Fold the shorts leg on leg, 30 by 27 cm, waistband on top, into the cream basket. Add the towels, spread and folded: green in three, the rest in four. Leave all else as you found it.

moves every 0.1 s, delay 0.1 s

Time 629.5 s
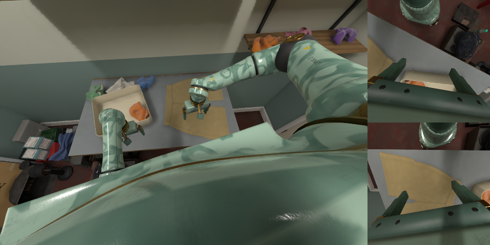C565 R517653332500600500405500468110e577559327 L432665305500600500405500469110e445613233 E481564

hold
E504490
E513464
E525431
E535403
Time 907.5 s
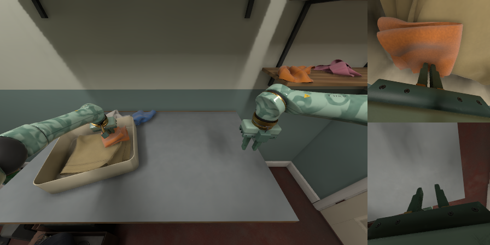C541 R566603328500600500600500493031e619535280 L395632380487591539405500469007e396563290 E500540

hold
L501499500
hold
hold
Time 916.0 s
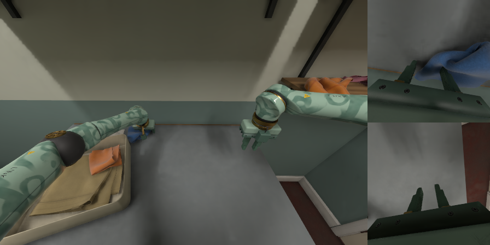C541 R566604328500600500600500493031e619535281 L447639388496590543400495500060e422568300 E500540

L499502500
hold
hold
hold
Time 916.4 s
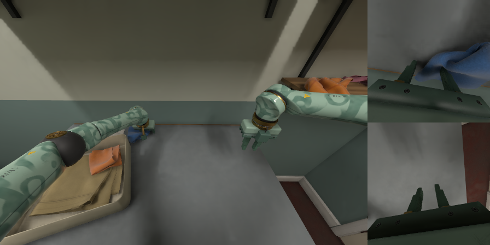C541 R566604328500600500600500493031e619535281 L447639388496590543400495500060e422569300 E500540

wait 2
L499501499500500500460
L499501499500500500460
L499501500499500500460
L500501500499500500490
L501501500500500500491
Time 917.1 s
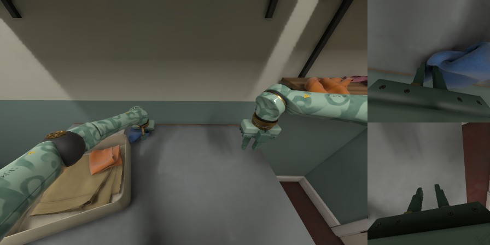C541 R566604328500600500600500493031e619535281 L446639388495590542400494500018e423569300 E500540

L501501500501500499491
L501501499500500499495
L501501499500500500495
hold
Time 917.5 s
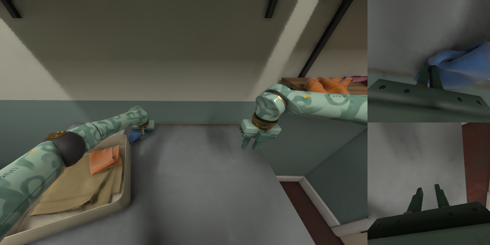C541 R566604328500600500600500493031e619535281 L446639388495590543400495500007e422569300 E500540

L501502499
hold
hold
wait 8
L506492496499501498500
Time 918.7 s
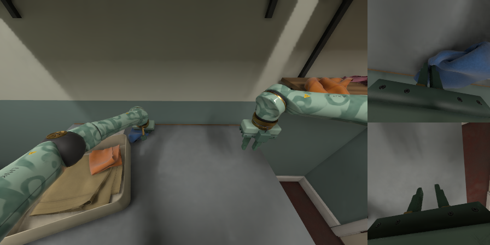C541 R566604328500600500600500493031e619535281 L446639388495590543400494500007e422569300 E500540

L511481493499502497500
L515471490499503496500
L517464486499503496500
L520461484499504497500
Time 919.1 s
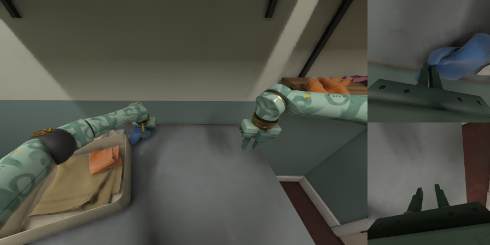C541 R566604328500600500600500493031e619535280 L450632385499591542400498503006e417566299 E500540

L521462483499505498500
L522463481498505499500
L521464480498505500500e495478502
L522464479498505500500
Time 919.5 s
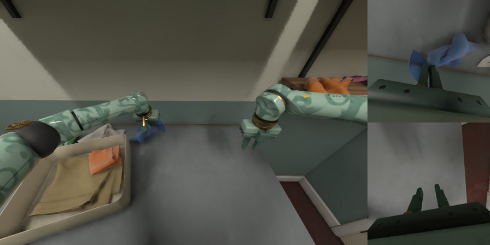C541 R566604328500600500600500493031e619535280 L460614377505591541400501510006e411559299 E500540

L522465478498505500500
L523466477497505501500
L524466477497505501500
L525467476498505500500
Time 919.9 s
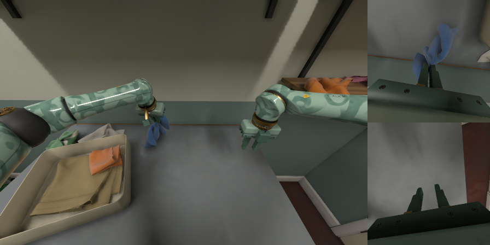C541 R566604328500600500600500493031e619535281 L469602369507592538401501516006e410550300 E500540

L524468476498506500500
L524469475498506500500
L525470475499505501500
L526470474499505501500
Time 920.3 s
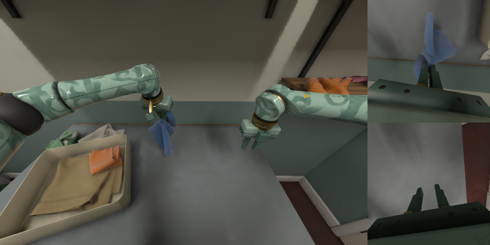C541 R566604328500600500600500493031e619535281 L479588359510593535403501523006e412542300 E500540

L526471474498506500500
L526472473498506500500
L525474474499505500500
L520480479499504500500
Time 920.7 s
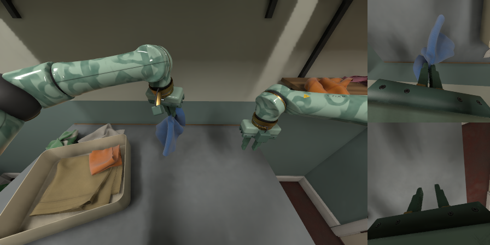C541 R566604328500600500600500493031e619535280 L492575346512594533405501531006e417532301 E500540

L513487485499503500500
L506493493
hold
hold
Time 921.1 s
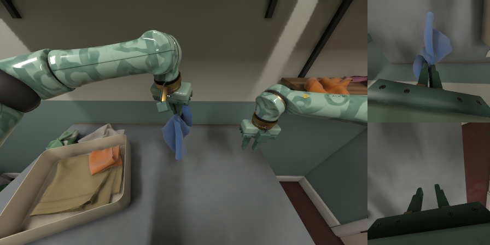C541 R566604328500600500600500493031e619535281 L496570341513594532406501534006e421527301 E500540

L500500499
hold
B498500500
B488499500
